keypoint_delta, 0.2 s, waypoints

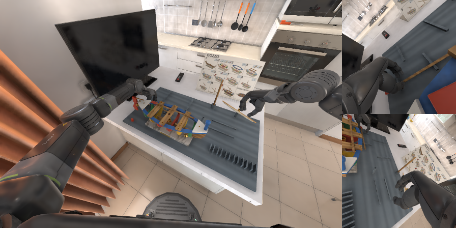R 344 371 362, 0 100 0, -26 0 96, 24, tips 15 28 124, 23 66 125, 7 66 126, -10 40 66, -21 39 59. L -133 541 618, 0 100 0, -49 0 -87, 18, tips 15 -30 125, 24 -63 126, 6 -63 126, -10 -40 66, -21 -39 60. Base. Head 3 47. Camera 1485, 0 73 68, 100 0 0

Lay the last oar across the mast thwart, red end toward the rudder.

R500500500i500500501m500500500r500500500l500500499 L499512498498500496502500504t500500500i500499500m500500500r500500500l499500499 B500500500 E500500
